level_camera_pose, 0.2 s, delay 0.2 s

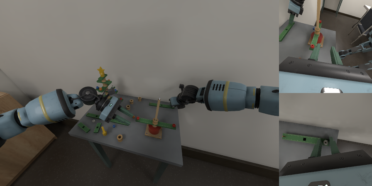R 238 473 462, -7 87 49, 99 0 14, 26. L -49 371 271, 84 50 -21, -24 0 -97, 34. Base. Head 0 38. Camera 1298, 0 62 79, 100 0 0
R559618365493587549599500514026 L488593318584550479476500403034 B500500500 E500500

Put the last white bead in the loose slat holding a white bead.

R560609362 L480595321582556494492500400034
